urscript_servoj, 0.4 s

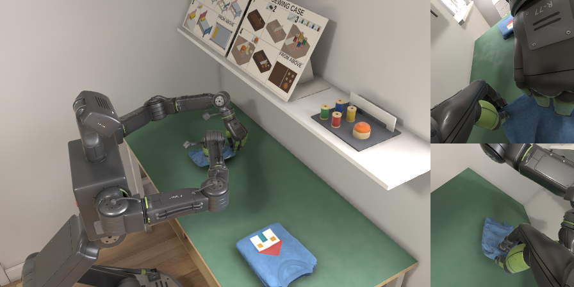R joints 87 5 -86 81 90 -49 -7, 456 182 92, 3 11 -99, 15 98 11, 4, tips 14 34 125, 21 51 126, 4 53 125, -13 50 122, -28 49 110. L joints 81 39 -70 70 97 -76 -39, 581 199 91, -4 10 -99, -38 92 11, 1, tips 15 -35 124, 22 -52 126, 1 -50 127, -12 -47 122, -28 -49 109. Torso joints 302. Base. Camera 74 -1245 1239, 23 78 -59, 95 -32 -6
servoj([1.5137, 0.0814, -1.5092, 1.4115, 1.5757, -0.8586, -0.1185]) # right
rq_move(246) # right
set_thumb([0.014, 0.034, 0.125]) # right
set_index([0.021, 0.051, 0.126]) # right
set_middle([0.004, 0.053, 0.125]) # right
set_ring([-0.013, 0.050, 0.122]) # right
set_little([-0.028, 0.049, 0.110]) # right
servoj([1.4172, 0.6724, -1.2248, 1.2181, 1.7004, -1.3335, -0.6829]) # left
rq_move(252) # left
set_thumb([0.015, -0.035, 0.124]) # left
set_index([0.022, -0.052, 0.126]) # left
set_middle([0.001, -0.050, 0.127]) # left
set_ring([-0.012, -0.047, 0.122]) # left
set_little([-0.028, -0.049, 0.109]) # left
set_torso([0.302])
set_base([0.000, 0.000, 0.0000])

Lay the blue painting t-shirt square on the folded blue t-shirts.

servoj([1.5360, 0.0688, -1.4988, 1.4097, 1.5825, -0.8804, -0.1010]) # right
rq_move(255) # right
set_thumb([0.020, 0.073, 0.105]) # right
set_index([0.018, 0.029, 0.115]) # right
set_middle([0.005, 0.044, 0.120]) # right
set_ring([-0.012, 0.044, 0.119]) # right
servoj([1.4336, 0.6808, -1.2141, 1.2188, 1.7075, -1.3528, -0.6750]) # left
rq_move(255) # left
set_thumb([0.020, -0.072, 0.106]) # left
set_index([0.019, -0.028, 0.114]) # left
set_middle([0.005, -0.037, 0.120]) # left
